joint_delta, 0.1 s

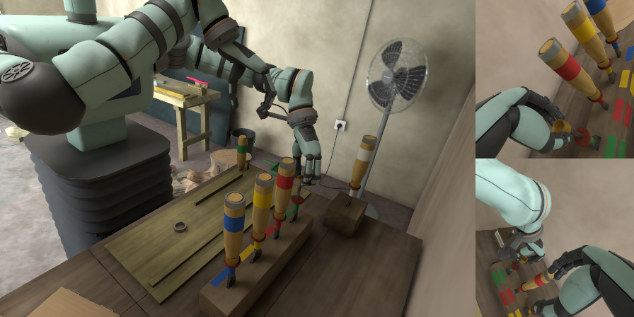R joints 91 18 -45 95 96 -129 105, 479 89 334, 2 -2 -100, 94 35 1, 41, tips 12 12 105, 20 66 105, 6 66 106. L joints 62 53 -45 97 84 -78 43, 579 168 175, 1 0 -100, -87 50 -1, 16, tips 13 -25 104, 20 -53 105, 6 -54 105. Torso joints 251. Base. Camera 775 -315 491, -54 69 -48, 77 64 5

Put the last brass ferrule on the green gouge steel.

R500500500500500500500501t500499500i500500500 L493500498510482505506485t501489497i499505499m500505498
